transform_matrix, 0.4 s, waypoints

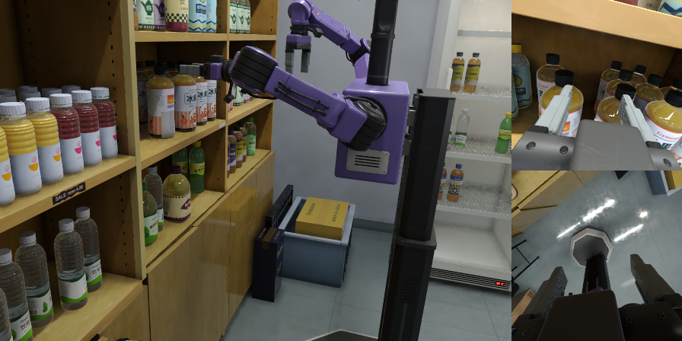R 347 -275 1262, 0 0 -100, -34 -94 0, 94. L 630 31 1268, 100 -5 0, -5 -100 0, 69. Base. Camera 7 1291 1383, 28 -91 -31, -95 -31 4
right matrix: 0.940 -0.341 -0.003 0.347 -0.341 -0.940 0.003 -0.275 -0.004 -0.001 -1.000 1.262; gripper: 0.094
left matrix: 0.001 -0.047 0.999 0.630 0.003 -0.999 -0.047 0.031 1.000 0.003 -0.001 1.268; gripper: 0.069
base: 0.000 0.000 0.000

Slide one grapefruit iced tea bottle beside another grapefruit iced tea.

right matrix: 0.940 -0.341 -0.003 0.347 -0.341 -0.940 0.002 -0.274 -0.004 -0.001 -1.000 1.262
left matrix: 0.001 0.012 1.000 0.655 0.004 -1.000 0.012 -0.013 1.000 0.004 -0.001 1.267; gripper: 0.055
